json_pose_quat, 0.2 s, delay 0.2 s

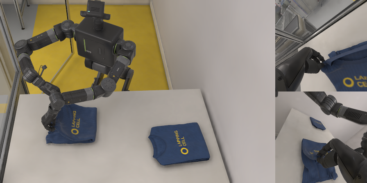R 436 -64 972, -11 26 -96, 3 96 26, 0, tips 14 35 124, 21 50 125, 6 49 126, -13 47 122, -28 49 109. L 629 30 972, -12 26 -96, -66 70 27, 0, tips 15 -48 122, 25 -57 126, 3 -54 124, -13 -51 122, -27 -53 109. Base. Camera 1373 773 2465, -62 -21 -76, -40 91 8
{"right": {"position": [0.436, -0.064, 0.972], "rotation": [0.056, -0.005, -0.990, -0.132], "gripper": 0.000, "thumb": [0.014, 0.035, 0.124], "index": [0.021, 0.050, 0.125], "middle": [0.006, 0.049, 0.126], "ring": [-0.013, 0.047, 0.122], "little": [-0.028, 0.049, 0.109]}, "left": {"position": [0.629, 0.030, 0.972], "rotation": [0.008, 0.360, -0.922, -0.145], "gripper": 0.000, "thumb": [0.015, -0.048, 0.122], "index": [0.025, -0.057, 0.126], "middle": [0.003, -0.054, 0.124], "ring": [-0.013, -0.051, 0.122], "little": [-0.027, -0.053, 0.109]}, "base": [0.000, 0.000, 0.000]}

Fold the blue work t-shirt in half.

{"right": {"position": [0.435, -0.064, 0.987], "rotation": [0.057, -0.004, -0.990, -0.129], "thumb": [0.019, 0.070, 0.108], "index": [0.018, 0.030, 0.115], "middle": [0.005, 0.038, 0.120], "ring": [-0.013, 0.046, 0.122]}, "left": {"position": [0.629, 0.029, 0.987], "rotation": [0.008, 0.356, -0.924, -0.140], "thumb": [0.019, -0.074, 0.107], "index": [0.020, -0.040, 0.118], "middle": [0.004, -0.047, 0.120], "little": [-0.028, -0.053, 0.109]}}
